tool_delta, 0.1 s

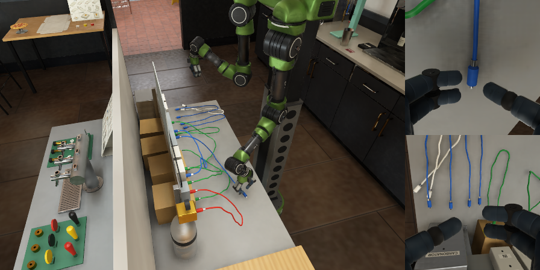R -65 879 1601, 5 98 -17, 44 -18 -88, 22, tips 0 -20 129, 12 19 130, -12 19 131. L 209 1189 880, 4 100 -7, 89 0 46, 23, tips 0 20 130, 12 -20 131, -12 -20 131. Base. Camera 1229, -1 66 75, 100 2 0

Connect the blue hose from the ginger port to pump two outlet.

R500500500500500500501t500500500i500501500m500500500 L500500504500500500501t500501500i500501500m500500500 B500500500
